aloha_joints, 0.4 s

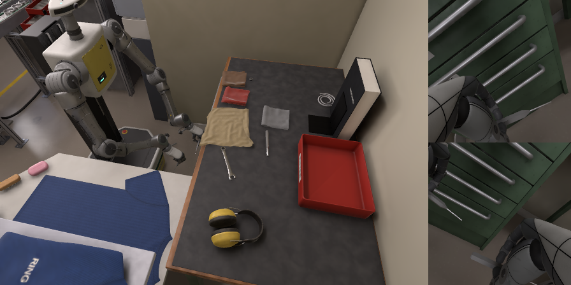R joints 14 16 -66 66 -22 -52 96, 498 -95 396, 0 3 -100, 98 -19 0, 0, tips 17 37 122, 20 60 123, 7 48 69, -11 46 62. L joints 29 15 -78 49 -11 -35 96, 589 99 388, 0 -2 -100, -100 0 0, 0, tips 18 -40 122, 19 -61 124, 7 -48 69, -11 -47 60. Torso joints 631. Base. Camera 924 -1001 1820, -12 61 -78, 98 18 -1
[0.509, 0.267, -1.360, 0.861, -0.191, -0.618, 1.675, 0.00, 0.018, -0.040, 0.122, 0.019, -0.061, 0.124, 0.007, -0.048, 0.069, -0.011, -0.047, 0.060, 0.251, 0.283, -1.159, 1.161, -0.387, -0.901, 1.677, 0.00, 0.017, 0.037, 0.122, 0.020, 0.060, 0.123, 0.007, 0.048, 0.069, -0.011, 0.046, 0.062, 0.631, 0.000, 0.000, 0.000]

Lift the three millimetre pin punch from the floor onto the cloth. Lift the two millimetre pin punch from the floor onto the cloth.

[0.510, 0.265, -1.364, 0.852, -0.193, -0.613, 1.680, 0.00, 0.017, -0.046, 0.120, 0.020, -0.057, 0.122, 0.007, -0.048, 0.068, -0.011, -0.047, 0.061, 0.251, 0.282, -1.159, 1.157, -0.389, -0.898, 1.679, 0.00, 0.017, 0.041, 0.121, 0.020, 0.055, 0.121, 0.007, 0.048, 0.070, -0.011, 0.046, 0.062, 0.642, 0.000, 0.000, 0.000]
